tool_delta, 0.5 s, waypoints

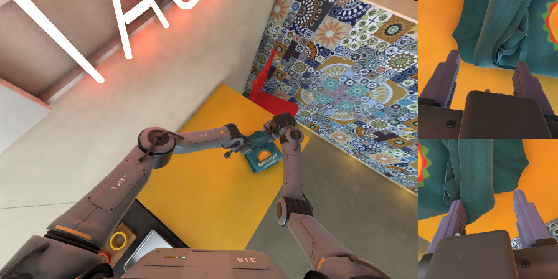R 328 815 298, 7 99 8, -45 -4 89, 58. L 197 821 240, 36 91 22, 45 3 -89, 65. Base. Camera 1726, 0 95 31, 100 0 0

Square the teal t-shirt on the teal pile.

R501497488491501499520 L512508490509504501513 B500500500
